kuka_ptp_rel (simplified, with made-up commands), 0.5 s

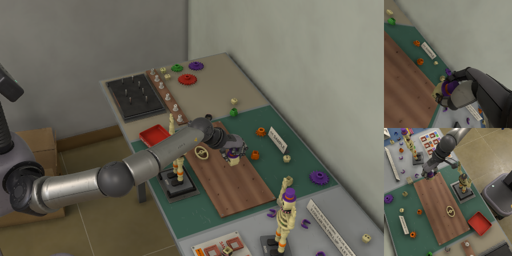R joints 132 44 42 71 -81 -46 34, 654 -307 158, 13 -2 -99, 98 -18 13, 27, tips 13 20 104, 20 59 105, 5 59 105, -9 36 47. Torso joints 616. Base. Camera -83 -1155 1245, 43 62 -66, 83 -56 1

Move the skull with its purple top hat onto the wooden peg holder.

PTP_REL {A1 -8.22, A2 0.26, A3 -4.78, A4 3.19, A5 -9.34, A6 11.71, A7 10.75}
GRIP(11.6)
